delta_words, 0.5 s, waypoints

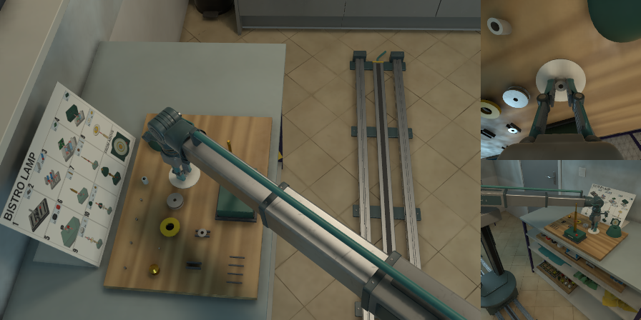R -261 1176 702, 1 100 0, 47 0 88, 20. Base. Camera 1218, -7 85 53, 100 8 0

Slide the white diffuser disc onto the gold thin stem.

R right 28 up 181 near 13 close 10 B500500500
